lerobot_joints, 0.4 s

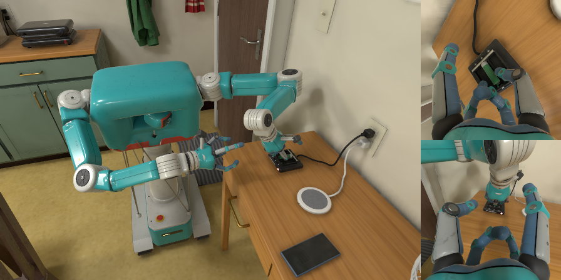R joints 74 6 -44 80 102 -38 84, 435 242 111, -15 99 -7, 78 8 -62, 64, tips 0 -38 124, 72 0 123, 0 39 124, 17 0 79. L joints 87 84 -67 118 -100 116 50, 432 444 46, -3 57 -82, 100 1 -3, 24, tips 0 19 124, 73 0 123, 0 -18 123, 17 0 79. Torso joints 205. Camera 1016 16 644, -76 20 -62, 26 96 -1
{"right_j1.pos": 74.4, "right_j2.pos": 5.8, "right_j3.pos": -44.1, "right_j4.pos": 80.1, "right_j5.pos": 101.8, "right_j6.pos": -38.2, "right_j7.pos": 84.0, "right_grip.pos": 50, "right_thumb_x.pos": 0.0, "right_thumb_y.pos": -38.1, "right_thumb_z.pos": 123.6, "right_index_x.pos": 72.4, "right_index_y.pos": 0.0, "right_index_z.pos": 123.3, "right_middle_x.pos": 0.0, "right_middle_y.pos": 38.9, "right_middle_z.pos": 123.7, "right_ring_x.pos": 17.2, "right_ring_y.pos": 0.0, "right_ring_z.pos": 79.2, "left_j1.pos": 86.9, "left_j2.pos": 83.7, "left_j3.pos": -67.4, "left_j4.pos": 117.6, "left_j5.pos": -100.3, "left_j6.pos": 116.4, "left_j7.pos": 49.7, "left_grip.pos": 19, "left_thumb_x.pos": 0.0, "left_thumb_y.pos": 18.5, "left_thumb_z.pos": 123.6, "left_index_x.pos": 72.8, "left_index_y.pos": 0.0, "left_index_z.pos": 123.1, "left_middle_x.pos": 0.0, "left_middle_y.pos": -18.5, "left_middle_z.pos": 123.4, "left_ring_x.pos": 17.2, "left_ring_y.pos": 0.0, "left_ring_z.pos": 79.2, "t1.pos": 204.9}

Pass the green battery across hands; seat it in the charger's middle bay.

{"right_j1.pos": 74.7, "right_j2.pos": 5.9, "right_j3.pos": -44.1, "right_j4.pos": 80.3, "right_j5.pos": 101.7, "right_j6.pos": -38.1, "right_j7.pos": 84.3, "right_grip.pos": 50, "right_thumb_x.pos": 0.0, "right_thumb_y.pos": -38.6, "right_thumb_z.pos": 123.5, "right_index_x.pos": 72.3, "right_index_y.pos": 0.0, "right_index_z.pos": 123.3, "right_middle_x.pos": 0.0, "right_middle_y.pos": 39.1, "right_middle_z.pos": 123.7, "right_ring_x.pos": 17.2, "right_ring_y.pos": 0.0, "right_ring_z.pos": 79.6, "left_j1.pos": 91.7, "left_j2.pos": 83.1, "left_j3.pos": -72.3, "left_j4.pos": 113.2, "left_j5.pos": -100.4, "left_j6.pos": 114.7, "left_j7.pos": 46.5, "left_grip.pos": 19, "left_thumb_x.pos": 0.0, "left_thumb_y.pos": 18.3, "left_thumb_z.pos": 123.5, "left_index_x.pos": 72.8, "left_index_y.pos": 0.0, "left_index_z.pos": 123.1, "left_middle_x.pos": 0.0, "left_middle_y.pos": -18.7, "left_middle_z.pos": 122.9, "left_ring_x.pos": 17.1, "left_ring_y.pos": 0.0, "left_ring_z.pos": 79.9, "t1.pos": 203.3}
